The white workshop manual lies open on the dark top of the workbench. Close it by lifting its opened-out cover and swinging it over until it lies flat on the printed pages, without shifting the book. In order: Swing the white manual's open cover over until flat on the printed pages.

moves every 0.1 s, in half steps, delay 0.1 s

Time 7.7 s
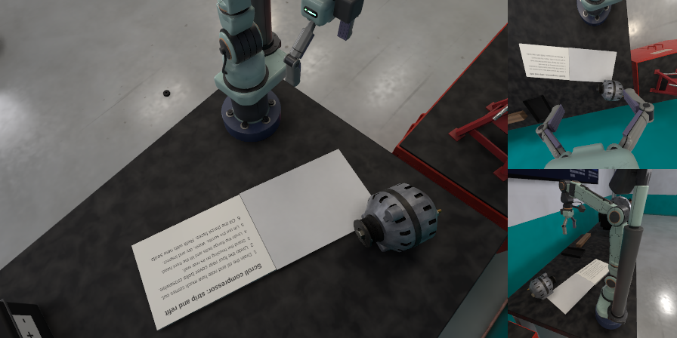C563 R514579329500600500570500571092e484552386

hold
R503512497500504500500
R509530492500512500492
R519558485500524500500
R528582480500534500480
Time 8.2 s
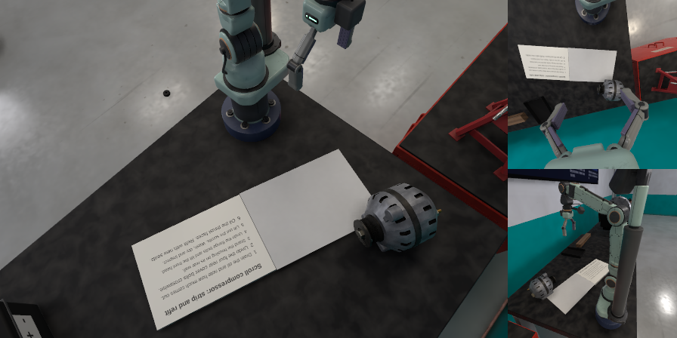C563 R515582329500600500573500568084e484552386

R532600479500540500500
R536608481500544500471
R536612484500546500500
R538612487500546500473
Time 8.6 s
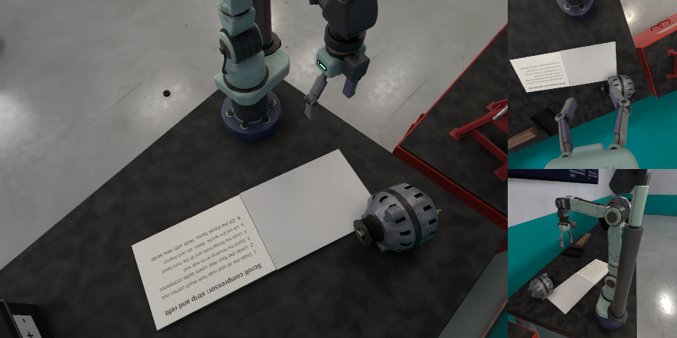C563 R521601325500600500589500546048e486552383

R538612490500544500500
R541612493500544500472
R540612496500546500500
R541610500499546498477
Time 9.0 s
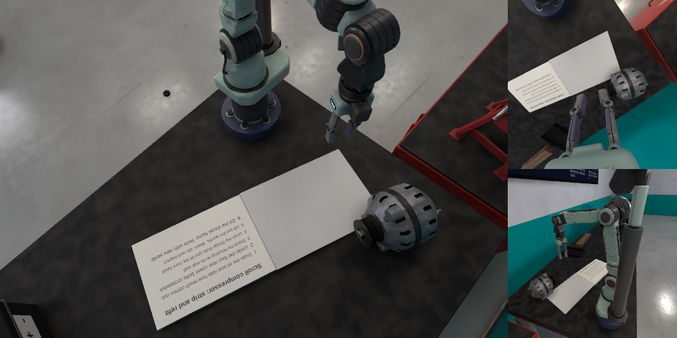C563 R527618323500600500597500524015e489553379

R541610503499546498500
R542610507500544500500
R543610509500544500500
R542610510500544500500e541528443
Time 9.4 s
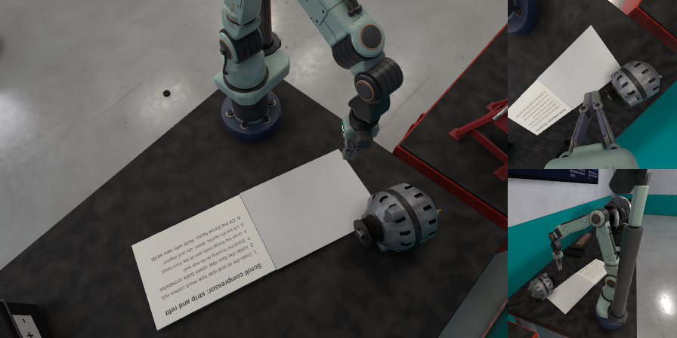C563 R534637324500600500600500497000e495555371

R543610512500546500500
R544610513500546500500
R547608513500546500500
R550606514499546498500
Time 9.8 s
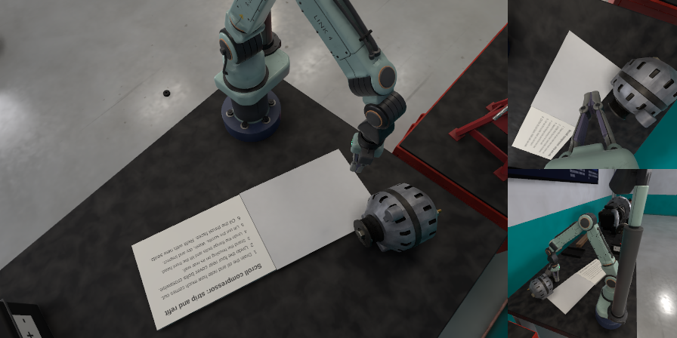C563 R542657326500600500596501471000e503561362

R549598512499542498500
R545584507499536498500
R537564504500528500500
R527544501500520500500
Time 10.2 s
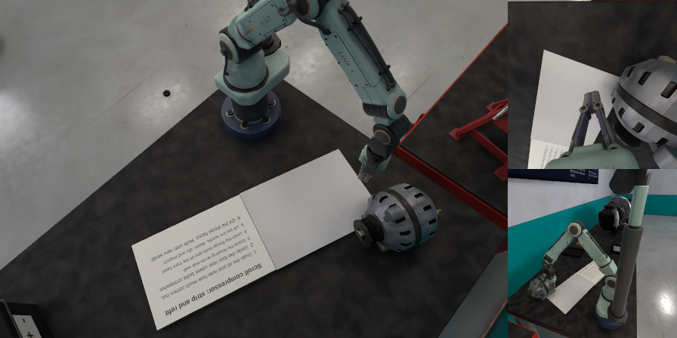C563 R551674328500600500585500447000e515572351

R516524500
hold
hold
R500502500
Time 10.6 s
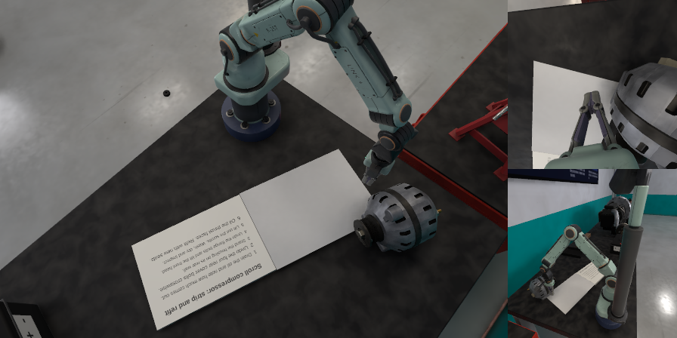C563 R553677328500600500582500443000e517574350

hold
hold
R503500495
R510500484
R517500476
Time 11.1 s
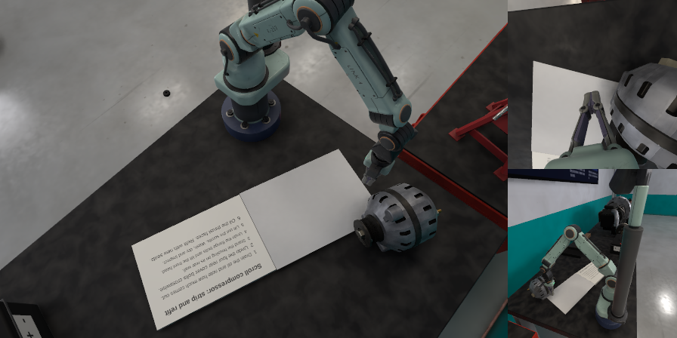C563 R553677328500600500582500443000e517574350

R517500473
R514500473
R513500474
R511500476
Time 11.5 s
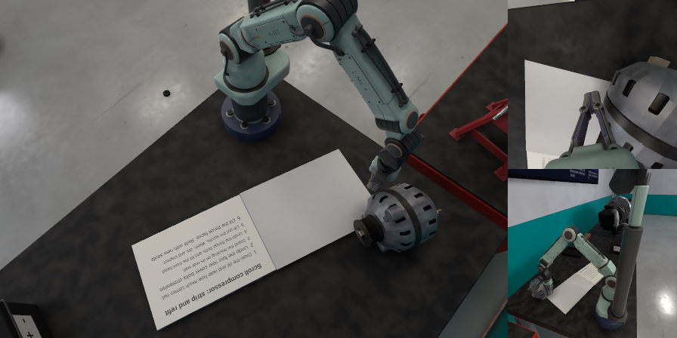C563 R556677324500600500582500443000e518577348

R511500478
R513500471
R513500471
R511500473
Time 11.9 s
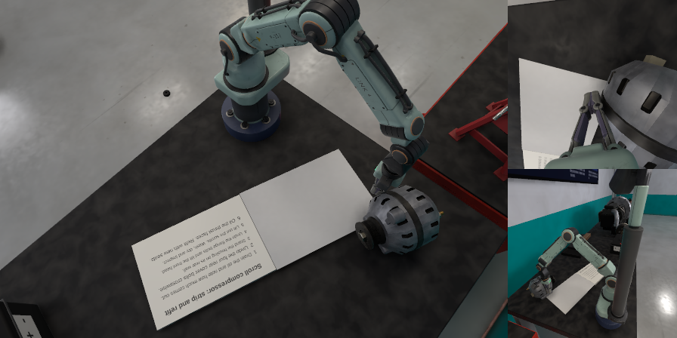C563 R557677321500600501582501443000e519578347

R513500471
R513500471
R512502470
R511502473
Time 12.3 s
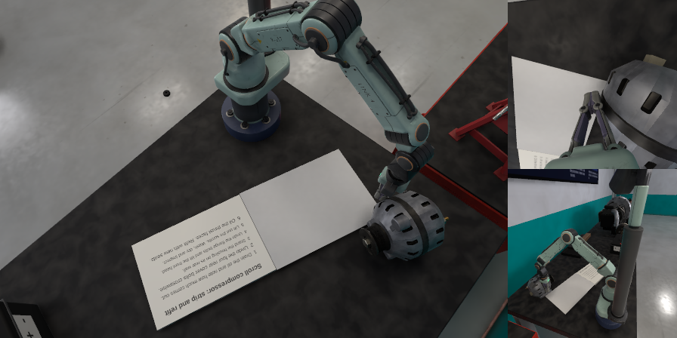C563 R559677317500600501582501443000e520580346

R511502473
R513498471
R513498471
R510498474
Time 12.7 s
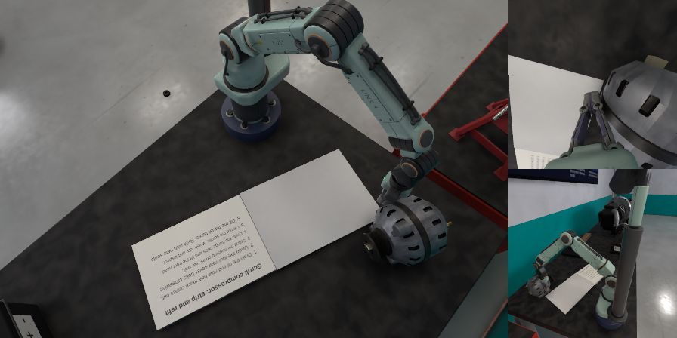C563 R560678315499600502583502444000e521582345

hold
hold
hold
hold
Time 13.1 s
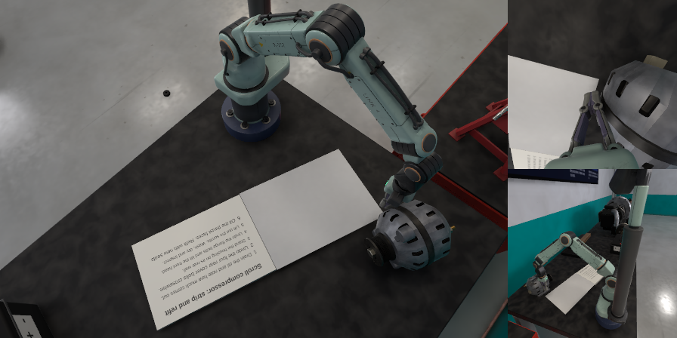C563 R561678313499600502582501444000e521583344

R489496496498500494500
R472494500497498490500
R443494503498498481500
R424496511499496473500
R405498513499496464500
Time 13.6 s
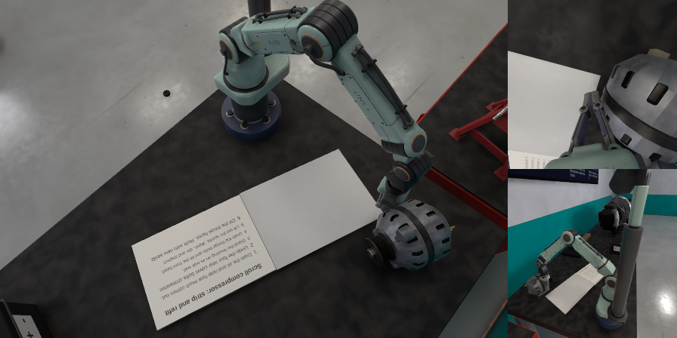C563 R557677312504600500583496444000e517580344

R393500515497494458510
R385500516497496456506
R382502516496498457508
R380502517496502457500
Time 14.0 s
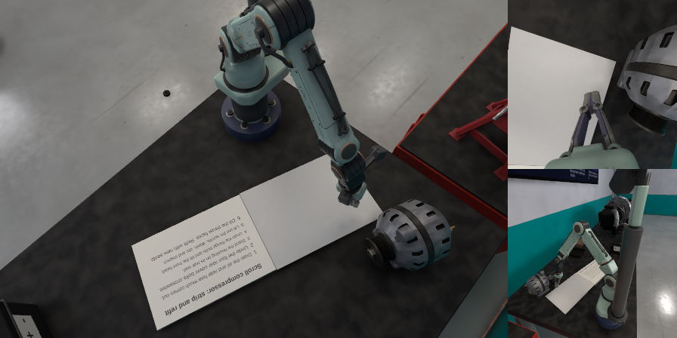C563 R537677315530595500581474447001e496571342

R379502519494504458508
R380502523492506458500
R382502526490506459500
R383502531487508462500
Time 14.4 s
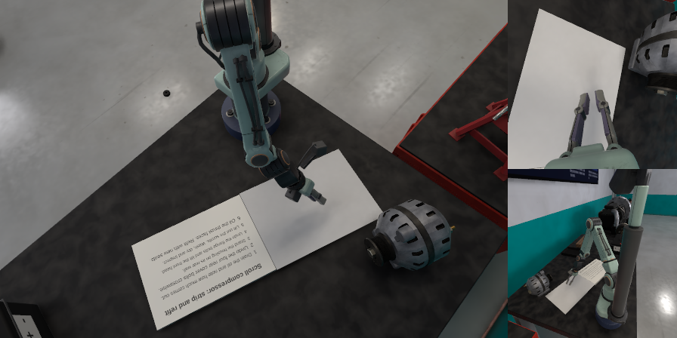C563 R519677318550586496572456447012e483571340

R384502535484512461500
R386504544483514463500
R390506551481514464500
R401512562478514466500
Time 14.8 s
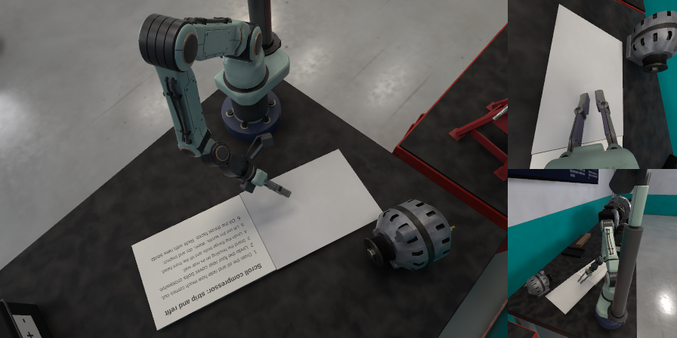C563 R498678323568572486556436447012e460578338

R419522571476514468500
R451538566479514471500
R482550551481512477500
R502548532487508484500
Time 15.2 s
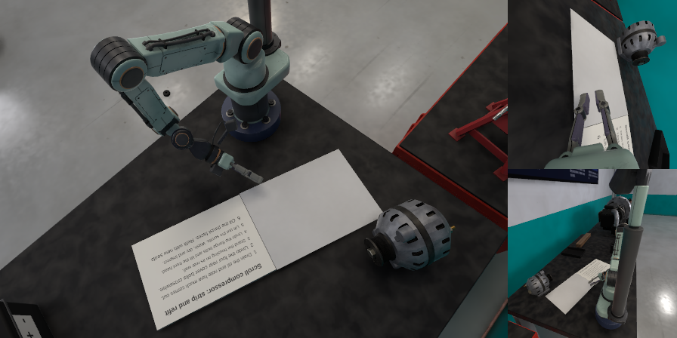C563 R484681334579555471538421452012e436592344

R510536515491506492500
R507520505
hold
hold
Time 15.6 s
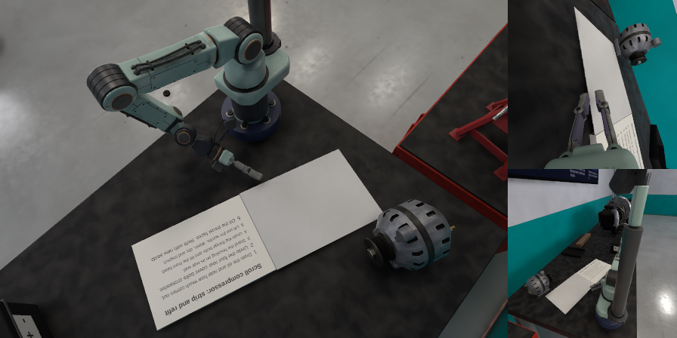C563 R484688338581547464530415456012e428606345

hold
R502512496
R502520493
R504522489
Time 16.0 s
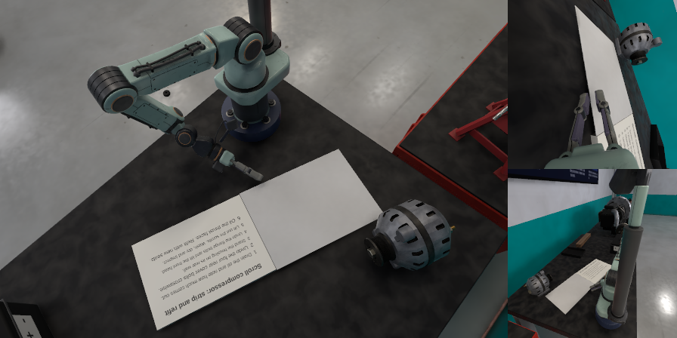C563 R485689338581547464530415456012e428606345

R506516488
R506508488
R506504488
hold
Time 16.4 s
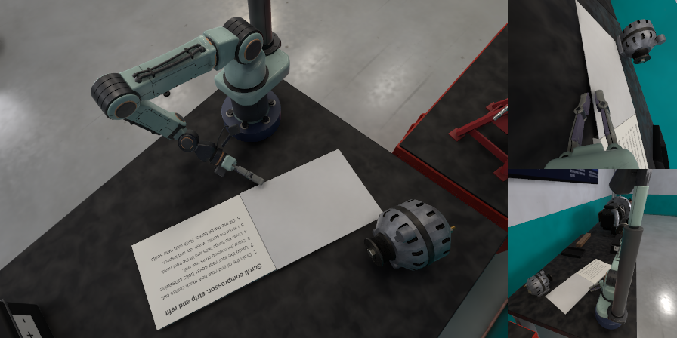C563 R485692336581547464530415456011e428609344

hold
R500498497499502496500
R500494497498502491500
R500492497498506481500
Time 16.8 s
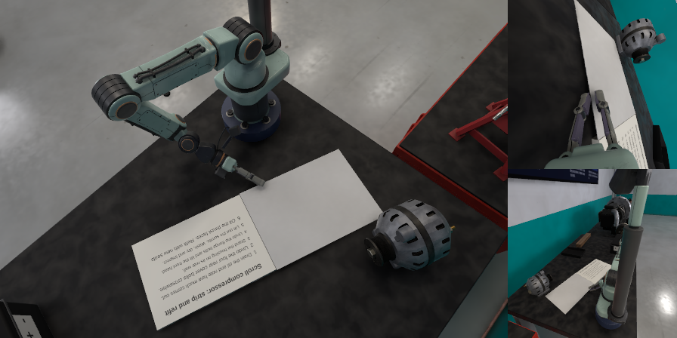C563 R486691336581546464528415456011e428609343

R500488500498508476500
R497484500498512468500
R496480501501516466500
R494478499504520463500
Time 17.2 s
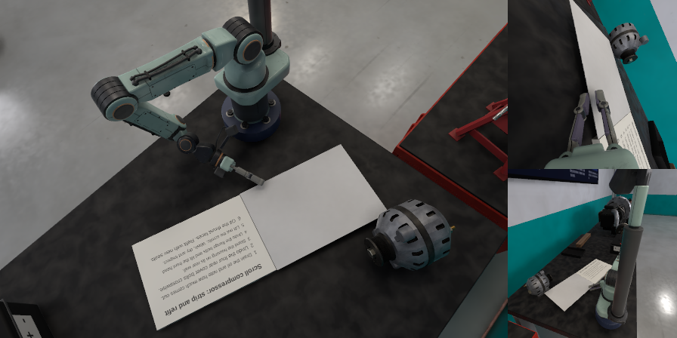C563 R485689335585531458511411456012e423616348

R493478498508522465500
R492478496513524469500e471528544
R492478494517524471500e471516550
R489478493523526474500e471506557
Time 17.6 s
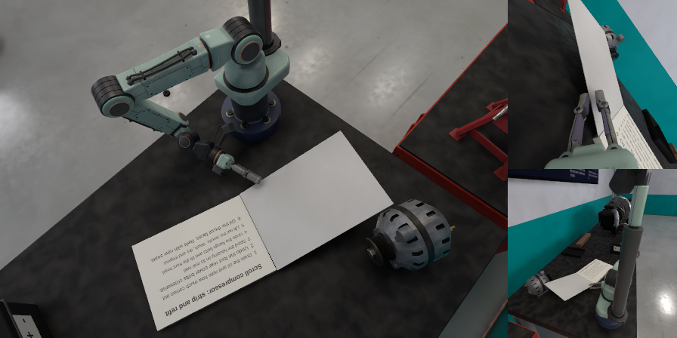C563 R484686335584519449490413451012e419621353

R489480493525524474500e476502550
R488480494525524474500
R487482493525524474500
R484482493525524474500
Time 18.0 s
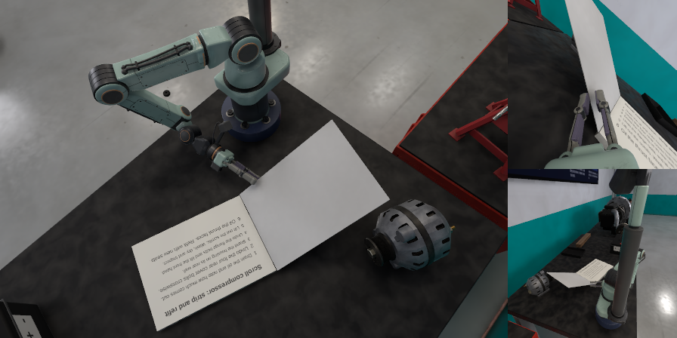C563 R482682334579514440469425442012e415621362

R482484491525520474500
R485486491522516477500
R488490494517510483500
R492494496511506488500
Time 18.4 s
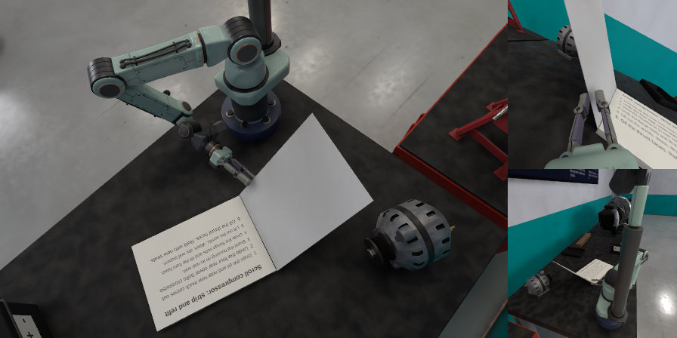C563 R480680333573512433452439437012e413621366

hold
hold
hold
R498494494506500495500
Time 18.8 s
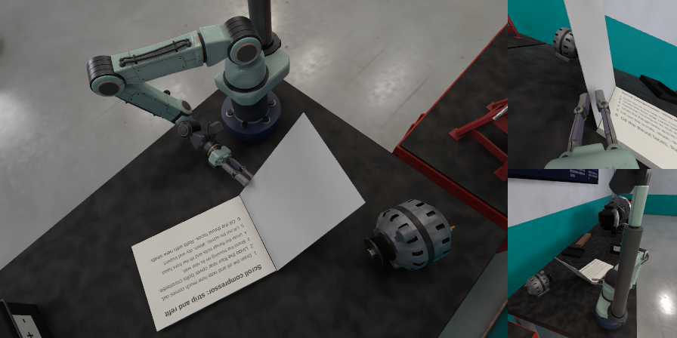C563 R479679332573512432449443435012e413620367

R494486489514502489500
R489476483525504480500
R482468481532506476505
R475462479537508475500
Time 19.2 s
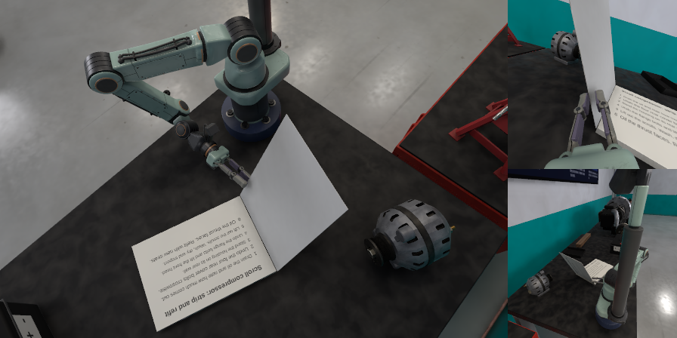C563 R477676330573514432443457430012e414615366

R470458478539508476500
R464458478539508476500
R457458476539510476500
R449458475541510477500
